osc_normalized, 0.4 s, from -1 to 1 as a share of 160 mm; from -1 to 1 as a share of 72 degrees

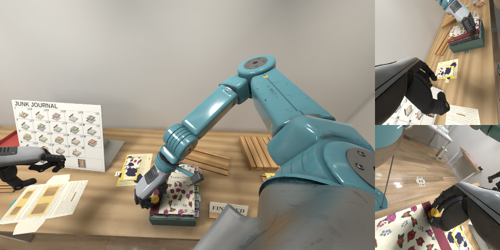R 327 -99 116, 0 -1 -100, 24 97 -1, 18, tips 13 30 124, 23 63 125, 7 63 124. L 549 102 202, 0 0 -100, -1 100 0, 20, tips 17 -22 106, 17 -71 108, 6 -43 74. Base. Head -43 40. Camera 136 -58 558, 56 -52 -64, -68 -73 0

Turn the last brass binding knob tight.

[0.001, 0.001, -0.002, 0.001, 0.000, 0.199, 0.58, -0.039, -0.079, 0.021, 0.007, 0.037, 0.007, 0.002, 0.042, 0.013, 0.000, 0.000, 0.000, 0.000, 0.000, 0.000, 0.58, 0.000, 0.000, 0.000, 0.000, 0.000, 0.000, 0.000, 0.000, 0.000, 0.000, 0.000, 0.000, 0.000, 0.000]
